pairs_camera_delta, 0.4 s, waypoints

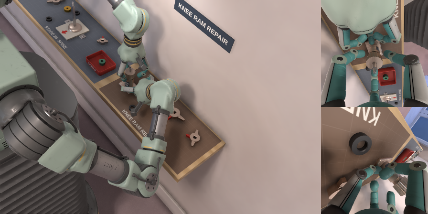R -95 -57 1282, -47 -5 88, -32 -92 -22, 17, tips 0 11 140, 16 10 109, -16 9 109. L -110 -123 1240, -13 61 78, -55 62 -56, 51, tips 0 33 146, 29 -17 146, -29 -16 146. Base. Camera 1814, 12 -61 -79

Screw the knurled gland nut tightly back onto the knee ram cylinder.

R: position x=-4 y=+14 z=+15 rotation rx=-1.8 ry=+0.1 rz=-0.5 grip=+16 thumb thumb_x=+0 thumb_y=-47 thumb_z=+18 index index_x=+0 index_y=+0 index_z=+1 middle middle_x=+0 middle_y=+0 middle_z=+0 | L: position x=+1 y=-1 z=+1 rotation rx=+4.7 ry=-21.9 rz=-28.4 grip=-23 thumb thumb_x=+0 thumb_y=-13 thumb_z=-2 index index_x=-14 index_y=+8 index_z=-3 middle middle_x=+15 middle_y=+8 middle_z=-3 | base forward=+0 left=+0 turn_left=+0.0
